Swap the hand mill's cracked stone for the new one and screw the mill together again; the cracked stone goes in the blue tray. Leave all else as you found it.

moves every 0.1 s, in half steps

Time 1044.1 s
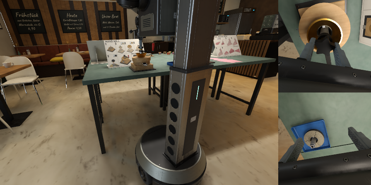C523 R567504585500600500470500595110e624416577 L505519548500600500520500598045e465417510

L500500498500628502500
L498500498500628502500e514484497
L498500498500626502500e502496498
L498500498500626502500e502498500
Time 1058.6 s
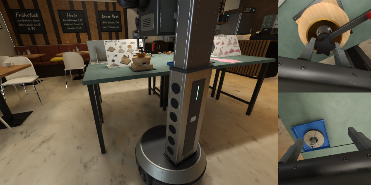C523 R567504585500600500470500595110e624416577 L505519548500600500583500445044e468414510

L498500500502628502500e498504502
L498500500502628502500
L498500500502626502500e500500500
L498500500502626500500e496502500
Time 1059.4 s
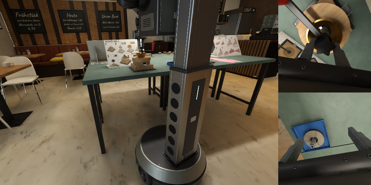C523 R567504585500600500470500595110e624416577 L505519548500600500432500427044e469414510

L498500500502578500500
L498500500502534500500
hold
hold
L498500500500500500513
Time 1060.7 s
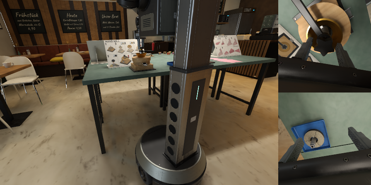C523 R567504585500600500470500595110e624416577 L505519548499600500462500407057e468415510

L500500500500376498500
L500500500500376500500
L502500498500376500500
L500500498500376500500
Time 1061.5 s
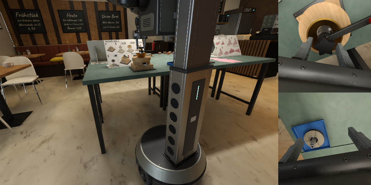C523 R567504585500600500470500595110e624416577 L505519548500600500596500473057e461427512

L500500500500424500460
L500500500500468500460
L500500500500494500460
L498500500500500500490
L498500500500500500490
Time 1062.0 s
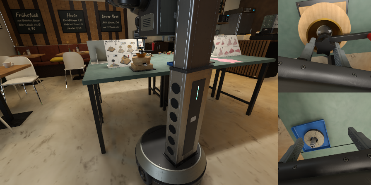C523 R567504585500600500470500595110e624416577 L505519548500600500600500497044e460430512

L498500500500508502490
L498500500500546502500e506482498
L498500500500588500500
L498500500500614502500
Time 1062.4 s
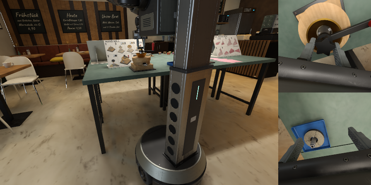C523 R567504585500600500470500595110e624415577 L505519548500600500592500460044e461427512

L498500500500622502500
L498500500500622500500
L498500500500620500500
L498500500502620502500
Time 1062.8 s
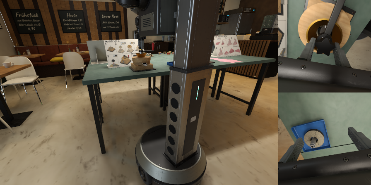C523 R567504585500600500470500595110e624415577 L505519548500600500533500406044e463422511

L498500500502620502500e521464494
L498500500500622500500
L498500500502620500500
L498500500502620500500
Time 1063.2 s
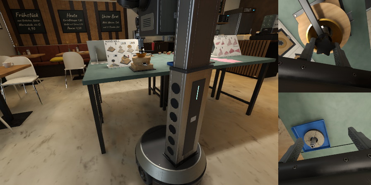C523 R567504585500600500470500595110e624416577 L505520548500600500454500411044e467416510

L498500500502614500500
L498500500502576500500
L498500500502534500500
hold
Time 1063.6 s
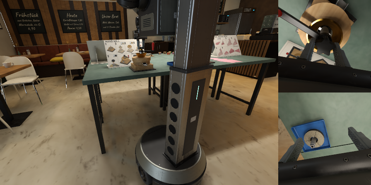C523 R567504585500600500470500595110e624416577 L505520548500600500422500438044e469413510

L498500498500504500500
hold
hold
L498500498500502500518
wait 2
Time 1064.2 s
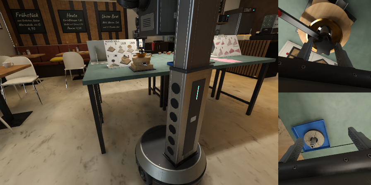C523 R567504585500600500470500595110e624416577 L504520548500600500421500438060e469413510

hold
L502500500500502500500
hold
L496488498500500500540
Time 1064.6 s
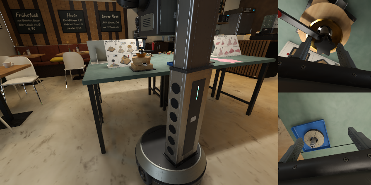C523 R567504585500600500470500595110e624416577 L505520548500600500421500439069e470413510

L485470491500500500540
L464452479500500500534
L439444465
L419450453
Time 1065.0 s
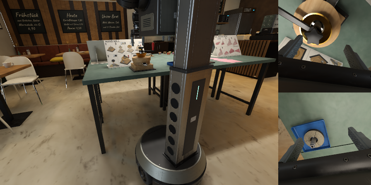C523 R567504585500600500470500595110e624416577 L496510543500600500421500439109e463406505

L408464447
L404478444
L402482444e425472440
L414484449e436476443
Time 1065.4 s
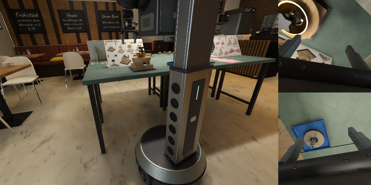C523 R567504585500600500470500595110e624416577 L478506532500600501421500439110e447400493

L431486458500498500500e452482452
L458492473
L479496488
hold
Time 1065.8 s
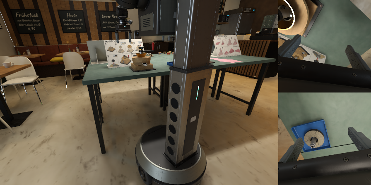C523 R567504585500600500470500595110e624415577 L470504527500600501421501439110e440397486

hold
hold
hold
hold
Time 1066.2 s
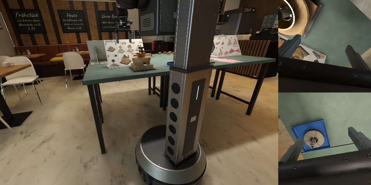C523 R567504585500600500470500595110e624415577 L470504527500600501421500439110e440397486

hold
hold
hold
hold
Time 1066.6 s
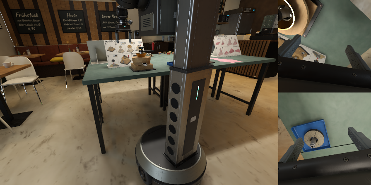C523 R567504585500600500470500595110e624415577 L470504527500600500421500439110e440397486

hold
hold
hold
hold
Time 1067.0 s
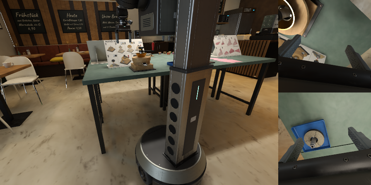C523 R567504585500600500470500595110e624415577 L470504527500600501421500439110e440397486

done
